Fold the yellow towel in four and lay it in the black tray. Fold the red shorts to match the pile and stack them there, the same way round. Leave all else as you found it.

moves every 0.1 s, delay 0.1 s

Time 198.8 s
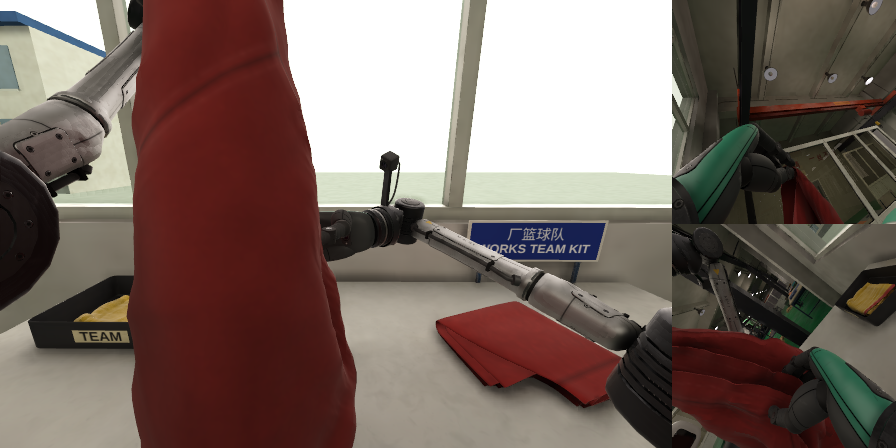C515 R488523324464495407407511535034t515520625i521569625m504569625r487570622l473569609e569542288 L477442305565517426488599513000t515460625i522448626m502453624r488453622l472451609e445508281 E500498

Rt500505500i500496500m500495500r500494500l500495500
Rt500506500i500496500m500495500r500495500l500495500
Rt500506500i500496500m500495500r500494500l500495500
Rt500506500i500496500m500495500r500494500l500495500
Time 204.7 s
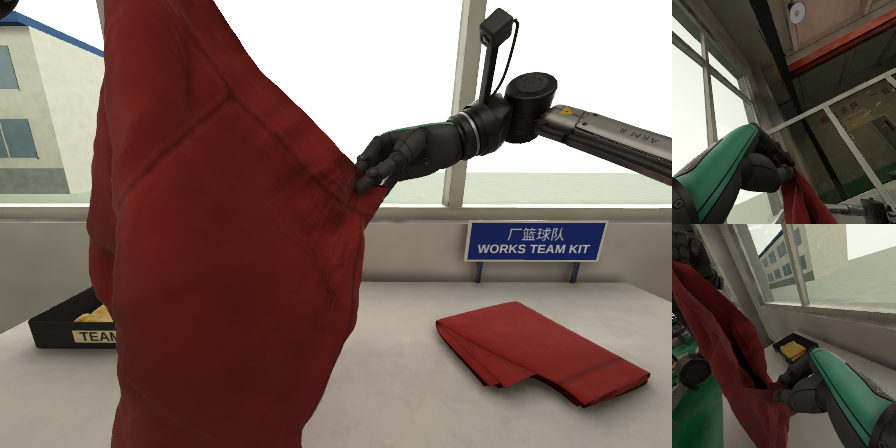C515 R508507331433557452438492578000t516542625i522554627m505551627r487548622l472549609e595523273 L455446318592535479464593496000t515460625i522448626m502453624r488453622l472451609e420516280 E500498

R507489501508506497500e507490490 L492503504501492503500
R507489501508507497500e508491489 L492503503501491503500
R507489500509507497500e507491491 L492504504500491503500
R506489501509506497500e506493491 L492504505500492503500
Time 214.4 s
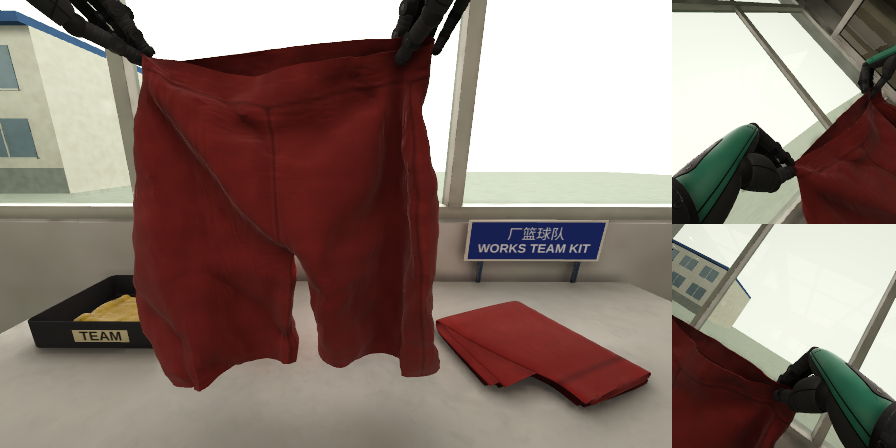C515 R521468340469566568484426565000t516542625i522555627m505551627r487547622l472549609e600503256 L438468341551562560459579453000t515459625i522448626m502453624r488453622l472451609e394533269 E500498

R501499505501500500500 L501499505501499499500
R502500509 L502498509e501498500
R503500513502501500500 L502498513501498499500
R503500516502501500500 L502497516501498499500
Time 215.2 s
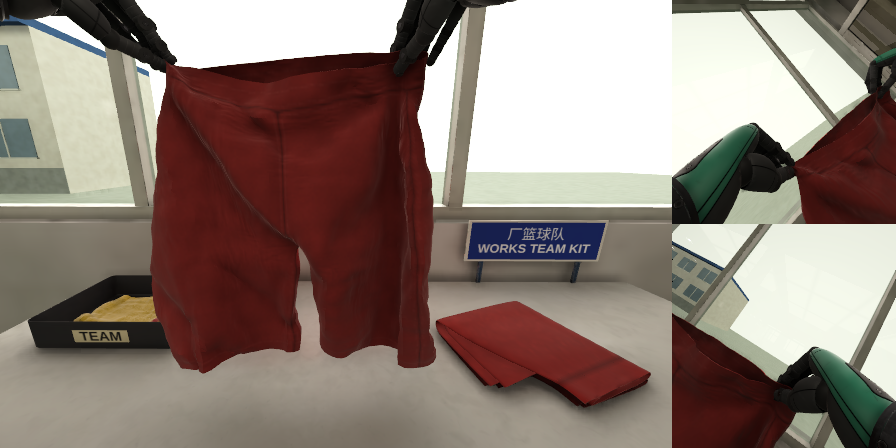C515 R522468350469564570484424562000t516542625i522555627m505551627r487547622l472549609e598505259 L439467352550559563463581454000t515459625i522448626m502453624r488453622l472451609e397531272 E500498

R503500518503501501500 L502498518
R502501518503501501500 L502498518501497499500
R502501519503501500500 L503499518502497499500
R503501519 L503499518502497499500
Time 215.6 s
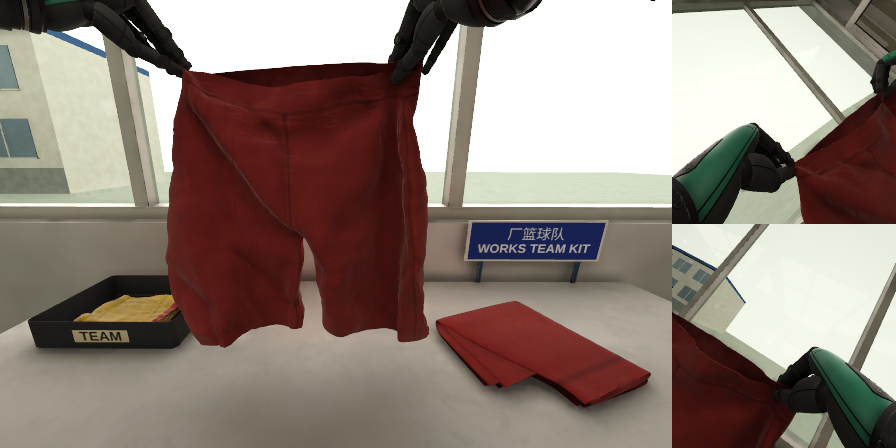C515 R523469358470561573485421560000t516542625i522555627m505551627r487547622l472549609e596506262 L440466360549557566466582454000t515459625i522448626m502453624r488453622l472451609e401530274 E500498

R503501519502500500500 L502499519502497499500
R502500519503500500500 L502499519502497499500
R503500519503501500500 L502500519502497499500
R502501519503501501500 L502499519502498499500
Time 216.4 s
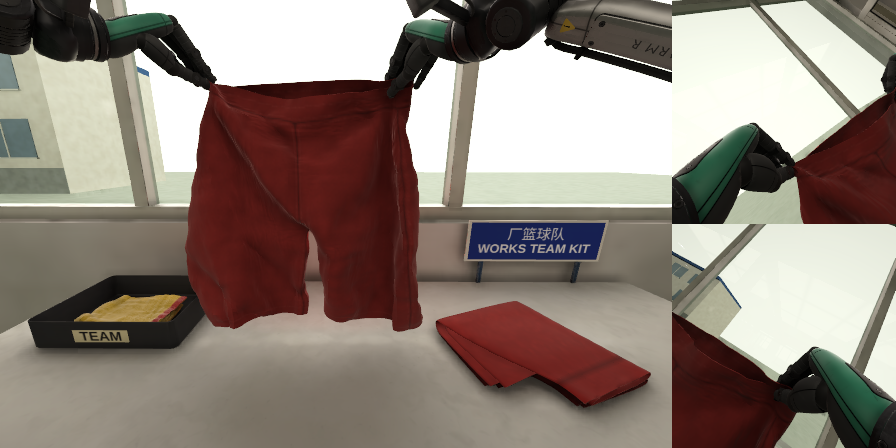C515 R525470376470556577486418555000t516542625i522555627m505551627r487547622l472549609e590508269 L442467377546553572471585456000t515459625i522448626m502453624r488453622l472451609e410526279 E500498

R502501522503500501500 L501501521502497499500
R502501521 L502501521503498499500
R502502521503501500500 L502502520503498498500
R502502519503500501500 L501502519
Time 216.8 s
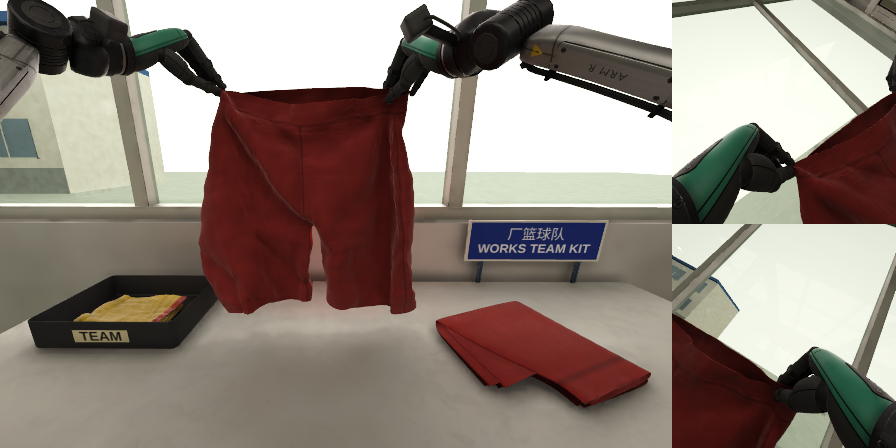C515 R526471385469554578487416553000t516542625i522555627m505551627r487547622l472549609e584509273 L443468386545550574474587458000t515459625i523448626m502453624r488453622l472451609e417523281 E500498

R501503518503500501500 L500502518502497499500
R502502516 L501503515502497499500
R501503514502500500500 L501504513502497499500
R501505511502500500500 L500505511
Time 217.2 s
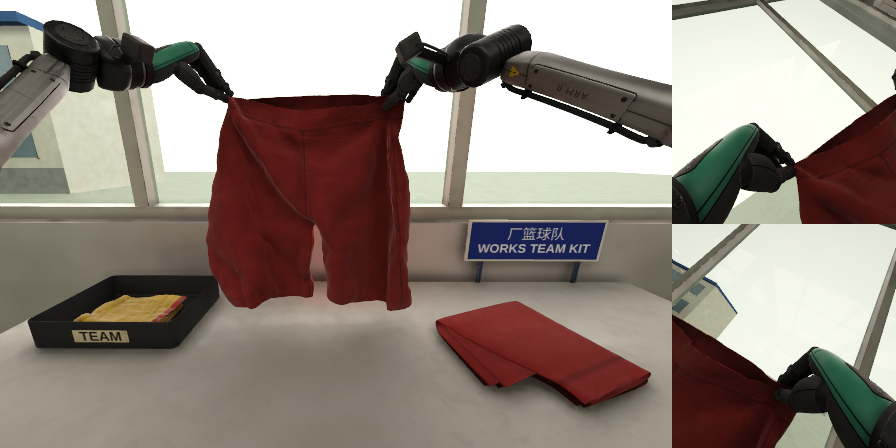C515 R527472392469552580487415550000t516542625i522555627m505551627r487547622l472549609e579511276 L444469394544547577477588459000t515459625i522448626m502453624r488453622l472451609e423519282 E500498

R501508509 L500508509501499500500
R501512507 L501513507
R500517506 L500518507
R499520503498500500500 L498519504498500501500
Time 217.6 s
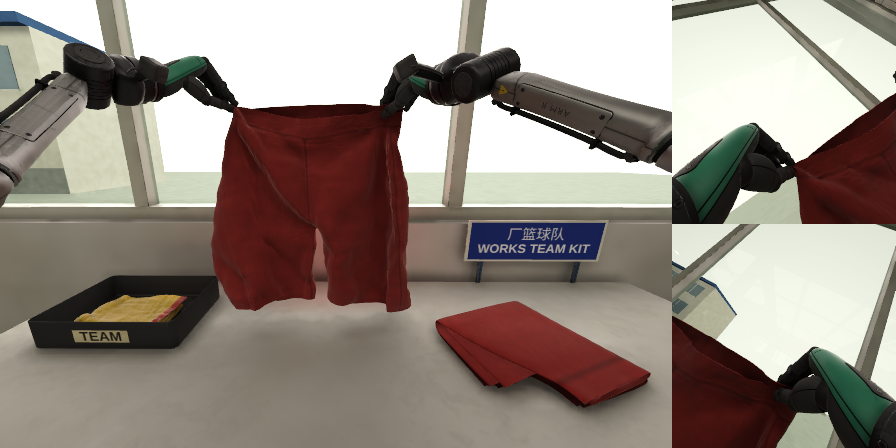C515 R527477396469551581487414549000t516542625i522555627m505551627r487547622l472549609e577513279 L444474398543546578477589460000t515459625i522448626m502453624r488453622l472451609e426518283 E500498

R500518500 L499518500
R501515495497500499500e511502496 L500515495497500501500
R501514492497500499500e512499495 L500515492497500501500
R500512488497500499500e514500494 L500513488497500502500e480521497
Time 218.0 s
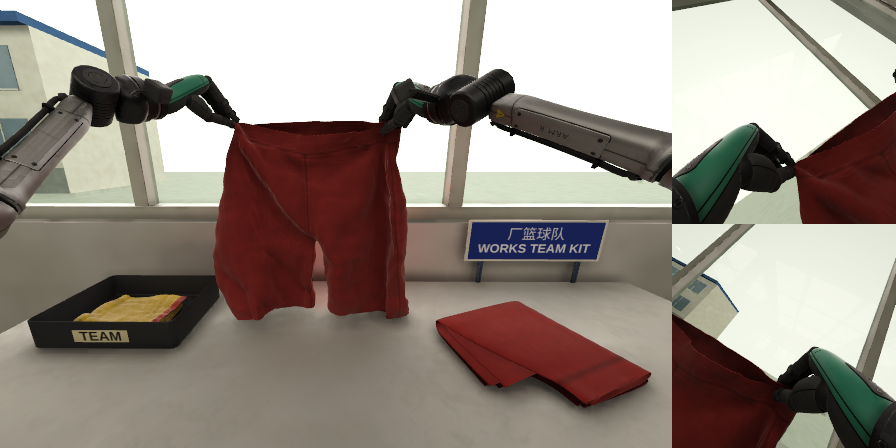C515 R527485396469554579487416552000t516542625i522555627m505551627r487547622l472549609e580515278 L444481398542549576476587457000t515459625i523447626m502453624r488453622l472451609e422527284 E500498

R500514487497500499500 L500515486497500502500e477521495
R500513485497500499500 L500514484497500501500
R500513484496500499500 L500514483497501501500
R500513483496500499500 L500513482497501501500
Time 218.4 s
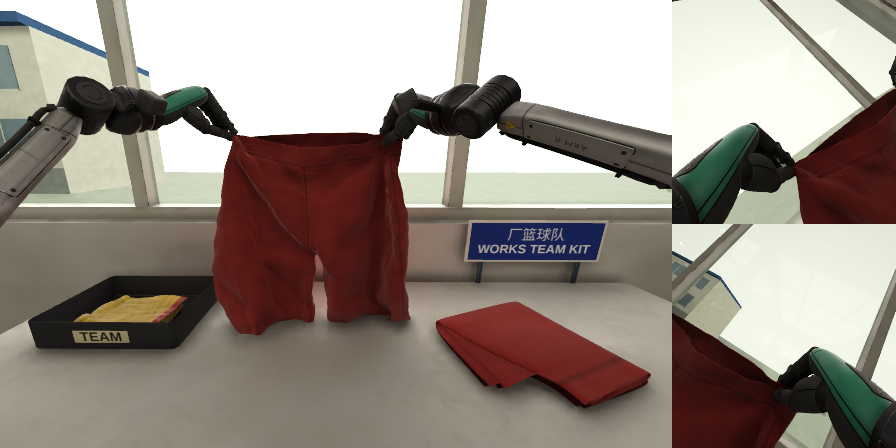C515 R527491391470557577486418555000t516542625i522555627m505551627r487547622l472549609e586516276 L444488392541553574474585453000t515459625i523447626m502453624r488453622l472451609e413535283 E500498

R500512483497500499500 L500513482497500502500
R501512483497500499500 L500513483497500502500
R501512483496500499500 L499513484497500502500
R500513484 L499513484497501501500
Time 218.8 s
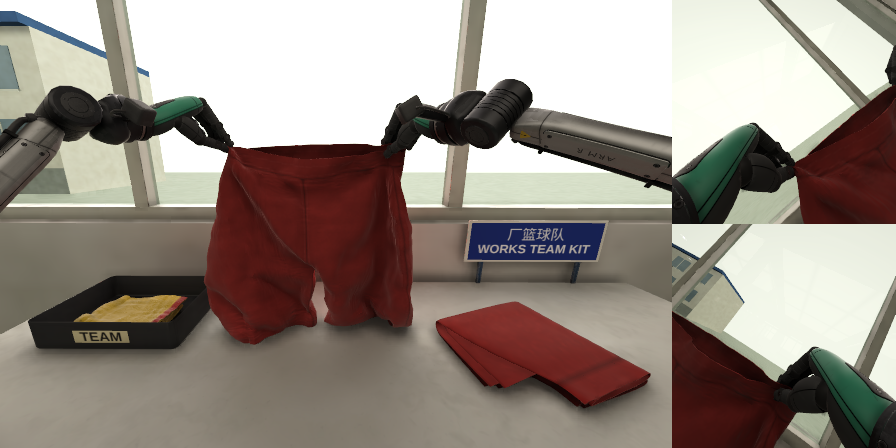C515 R527496385471561574485421559000t516542625i522555627m505551627r487547622l472549609e592518273 L444493385539557572472582450000t515459625i523447626m502453624r488453622l472451609e406542280 E500498

R500513486497500499500 L499513485497500501500
R500513487497500499500 L499513486497500501500
R500513486497500500500 L500513486
R500513486497500500500 L500514486498501501500
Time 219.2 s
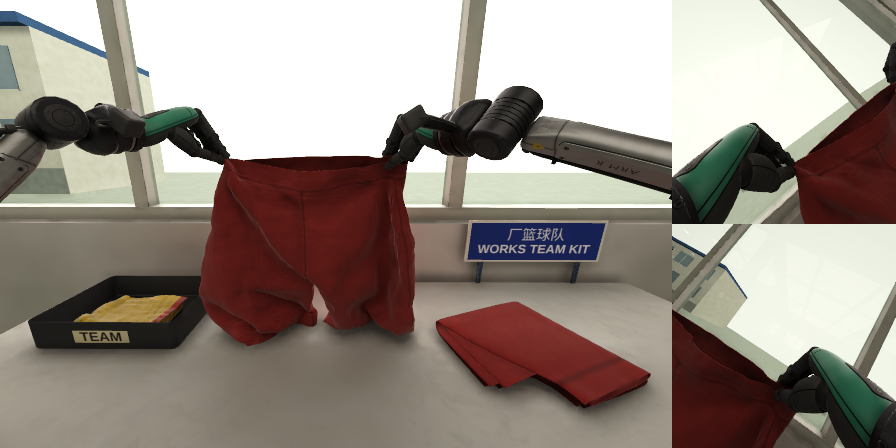C515 R527502379472564571484424562000t516542625i522555627m505551627r487547622l472549609e597519270 L443499380538561570471580447000t515459625i523447626m502453624r488453622l472451609e400547276 E500498

R500513486497500499500 L499513485497500501500
R500512486 L499513485497500501500
R500513486498500499500 L499513485498500501500
R500513486497500499500 L500513486498500502500e487505487
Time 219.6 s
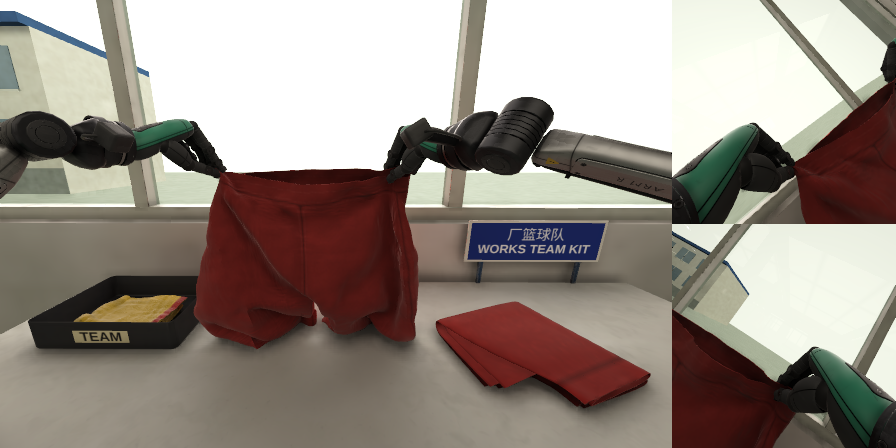C515 R527508374472566569484426565000t516543625i522555627m505551627r487547622l472549609e601521268 L443505374537563568470578445000t515459625i523447626m502453624r488453622l472451609e396551272 E500498

R500513485 L500513486498500502500
R500512485497500500500 L499513485497501501500
R500512485497500499500 L499513485497501501500
R500512486497500499500 L499512485498500501500
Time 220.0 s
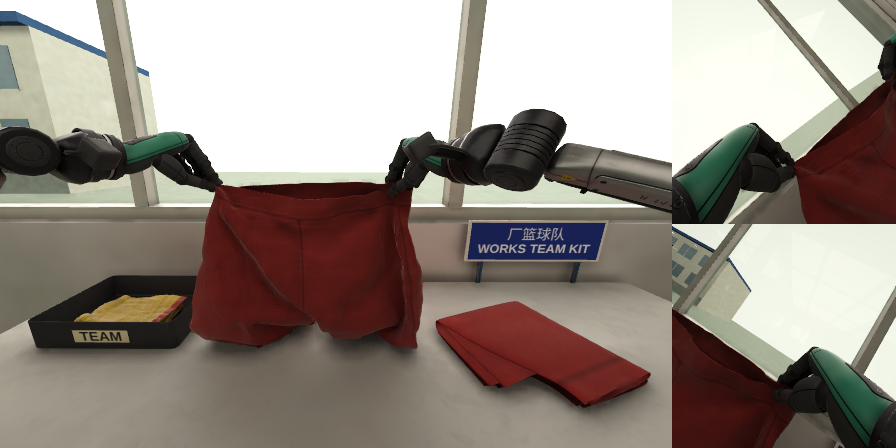C515 R526513368473569567484428568000t516543625i522555627m505551627r487547622l472549609e604523265 L443511368536566566468575442000t515459625i523447626m502453624r488453622l472451609e390553267 E500498

R500513486498500499500 L500513485498500501500
R501513486498500499500 L500512485497500501500
R500512485497500499500 L499512486497500501500
R500511486 L499511487498500501500
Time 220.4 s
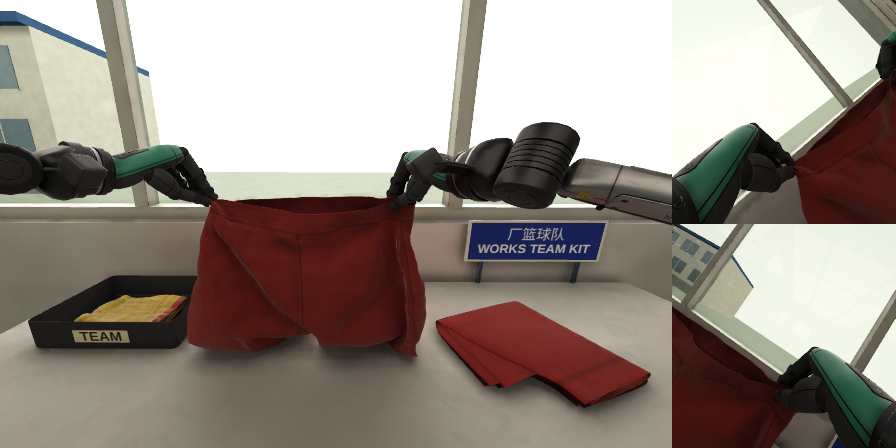C515 R526519362474572565482431570000t516543625i522555627m505551627r487547622l472549609e607525263 L443517362535569564467573440000t516459625i523447626m502453624r488453622l472451609e386555262 E500498

R500510488498500500500 L500510488498500501500t504464481
R500507491498500500500 L500507490
R500504494 L500505493
Li496525488
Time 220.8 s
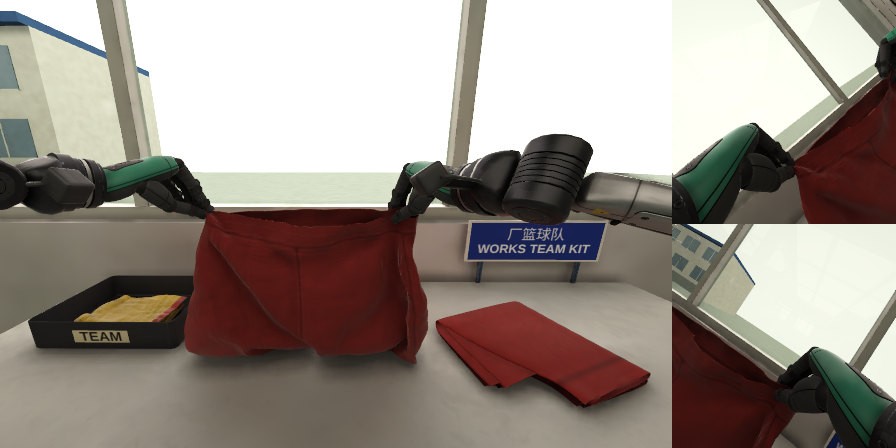C515 R526523358474574562482433572000t516543625i522555627m505551627r487547622l472549609e610526261 L443521358534570562466571438000t516459625i523447626m502453624r488453622l472451609e383556257 E500498

R501501498
R501500499
hold
E500501
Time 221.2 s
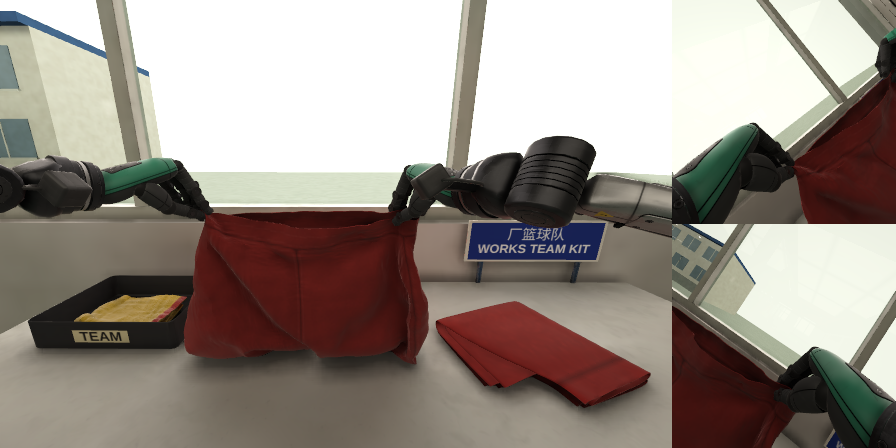C515 R526523357474574562482433572000t516543625i522555627m505551627r487547622l472549609e610526261 L443521357534570562466571438000t515459625i522447626m502453625r488453622l472451609e383556256 E500498

E500514
E500540
E500568
E500583
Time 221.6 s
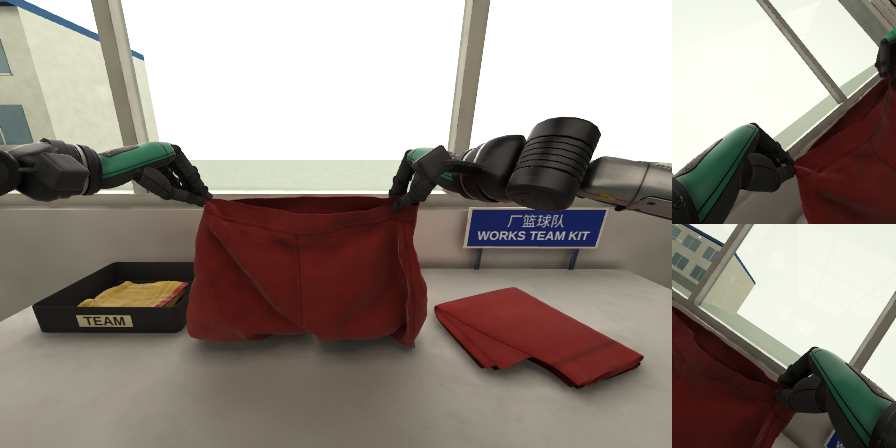C519 R526521357474574562482433572000t516543625i522555627m505551627r487547622l472549609e610525261 L443519357534570562466571438000t515459625i522447626m502453625r488453622l472451609e383554257 E500502

E500576
hold
hold
hold
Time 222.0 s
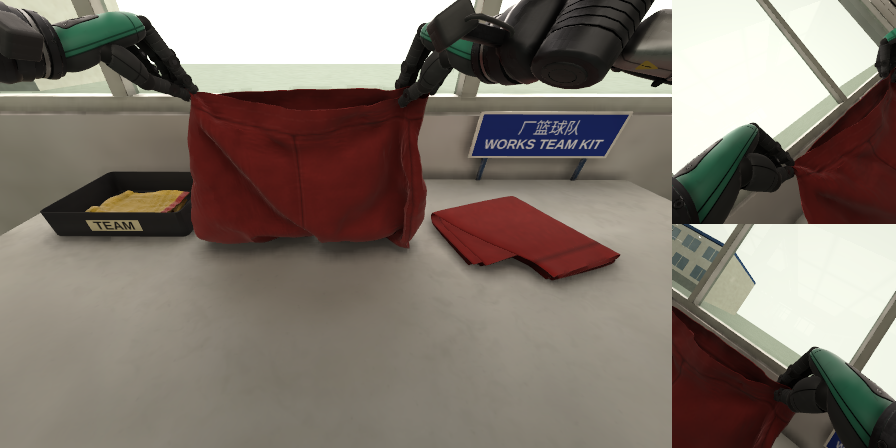C536 R527515359474574562483433572000t516543625i522555627m505551627r487547622l472549609e610518262 L443513359534570562466571438000t515459625i522447626m502453625r488453622l472451609e383548258 E500519

hold
hold
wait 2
R500501497e502496496 L499501497
R500503495499500500500e501497497 L499503495499500501500
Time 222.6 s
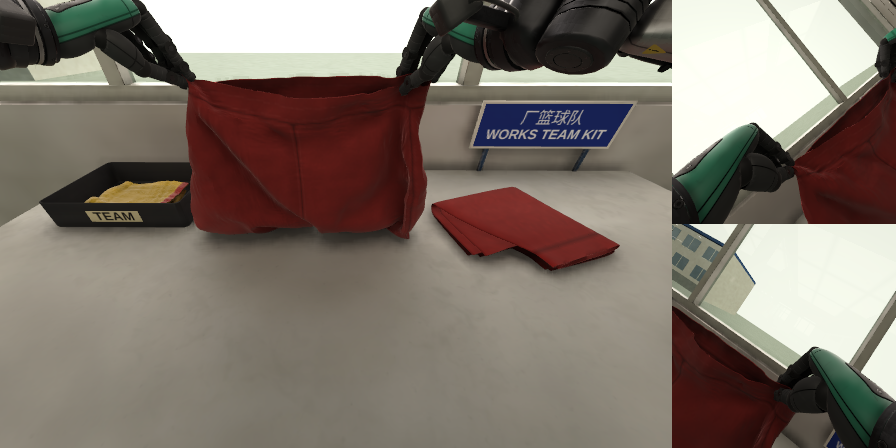C537 R527515359474574562483433572000t516543625i522555627m505551627r487547622l472549609e610518262 L443513359534570562466571438000t515459625i522447626m502453625r488453622l472451609e383548258 E500520

R500505492 L499506492
R501508490499500499500 L500509490499500501500
R500509488499500499500 L500510487499500500500
R500511486498500499500 L499511485498500501500e490496481
